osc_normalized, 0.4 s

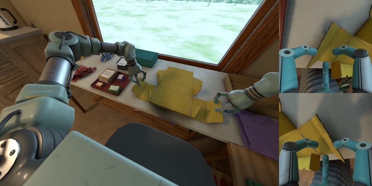R 537 -269 63, 2 33 -94, -89 -43 -17, 43, tips 0 -29 133, 27 15 131, -24 15 132. L 556 225 62, 0 -33 -95, 85 -50 17, 43, tips 0 28 133, 27 -16 131, -25 -14 133. Base. Head 23 49. Camera 96 30 521, 61 26 -75, 39 -92 0

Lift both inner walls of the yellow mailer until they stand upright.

[0.012, 0.187, 0.087, 0.169, -0.004, -0.002, 0.54, 0.000, 0.000, 0.000, -0.001, 0.001, 0.003, 0.000, 0.000, 0.000, 0.000, -0.185, 0.089, -0.162, 0.006, 0.004, 0.54, 0.000, 0.000, 0.000, 0.002, 0.000, 0.010, 0.000, 0.000, 0.000, 0.000, 0.000, 0.000, 0.000, 0.000]
